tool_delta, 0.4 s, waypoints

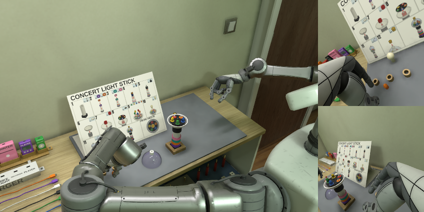R 285 771 1124, -42 71 -56, -80 0 60, 11, tips 15 31 134, 16 71 135, 7 47 80, -11 43 71. L -169 925 809, -4 100 3, 79 4 -61, 11, tips 15 -31 134, 17 -71 135, 7 -47 80, -11 -44 71. Base. Camera 986, 2 59 81, 100 -3 0

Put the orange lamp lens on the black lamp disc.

R500500500500500500499t500500500i500500500m499500500r500500500 L525485526500500500501t500500500i500501500m500500500r500500500 B500500500
